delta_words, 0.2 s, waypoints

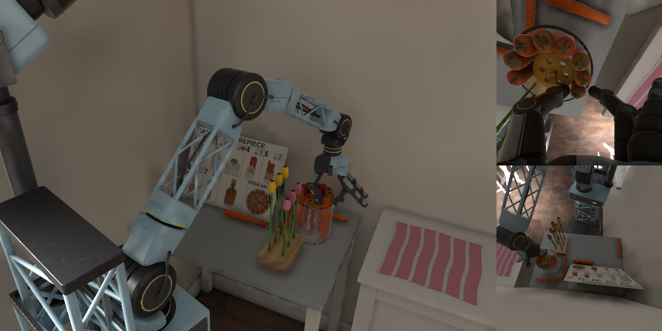R 296 878 1254, 2 100 -9, 98 -4 -22, 33, tips 0 -30 176, 30 124 157, 0 27 178, -30 123 158. Base. Camera 1806, 1 51 86, 100 -2 0

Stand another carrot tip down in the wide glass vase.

R up 14 open 1t500500500i500499501m500500500r500502498 B500500500
